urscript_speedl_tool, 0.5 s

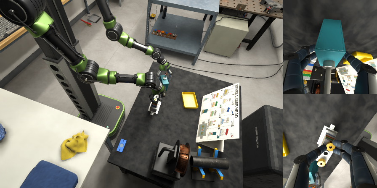R 136 891 557, -3 100 -1, -98 -3 -19, 14, tips 0 -16 144, 12 15 145, -12 14 145. L 227 965 796, 7 86 -50, 99 1 17, 66, tips 0 42 145, 12 -41 147, -12 -41 147. Base. Camera 1054, 3 83 56, 100 -4 0

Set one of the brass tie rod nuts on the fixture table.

speedl(in_tool([-0.001, 0.000, 0.002, 0.00, 0.05, -1.91]), a=5) # right
rq_move(255) # right
set_thumb([0.000, 0.005, -0.003]) # right
set_index([0.000, -0.006, -0.004]) # right
set_middle([0.000, -0.004, -0.001]) # right
speedl(in_tool([0.000, 0.001, -0.059, 0.00, 0.00, 0.00]), a=5) # left
rq_move(121) # left
set_thumb([0.000, 0.000, 0.000]) # left
set_index([0.000, 0.000, 0.000]) # left
set_middle([0.000, 0.000, 0.000]) # left
set_base([0.000, 0.000, 0.000])
